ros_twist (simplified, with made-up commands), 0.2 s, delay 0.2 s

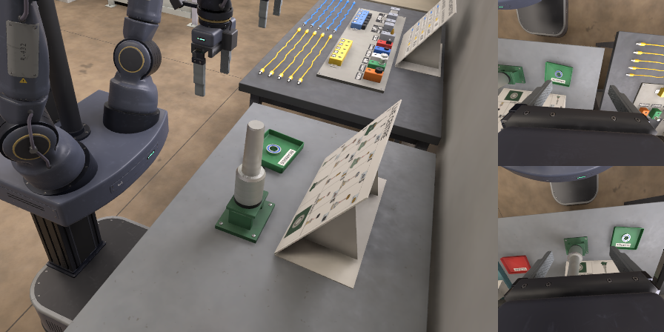R 375 42 345, 0 0 -100, 0 100 0, 110. L 364 426 366, 0 0 -100, 0 100 0, 110. Base. Camera 715 -659 747, -25 73 -64, 92 38 8

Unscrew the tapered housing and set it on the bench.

right_twist: {linear: {x: 0.114, y: -0.037, z: 0.002}, angular: {x: 0.05, y: 0.00, z: -1.31}}
right_gripper: {position: 0.070}
left_twist: {linear: {x: 0.042, y: -0.063, z: -0.029}, angular: {x: 0.02, y: -0.03, z: -1.26}}
left_gripper: {position: 0.070}
cmd_vel: {linear: {x: 0.001, y: 0.000}, angular: {z: 0.00}}
